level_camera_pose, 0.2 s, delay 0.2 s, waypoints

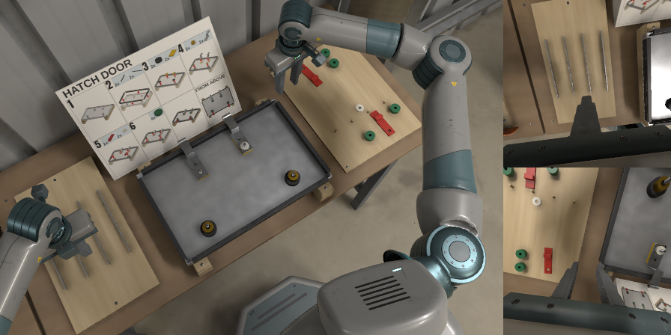R 97 1061 673, 0 100 -1, -80 -1 -60, 41. L -385 1032 207, 0 100 0, 85 0 53, 0. Base. Camera 1169, 0 93 37, 100 0 0
R524765418500600499420499440041 L404758302500600500585500553000 B500500500

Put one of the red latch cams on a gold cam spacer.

R541774442500600500420500439041 L404758302500600500584500554000
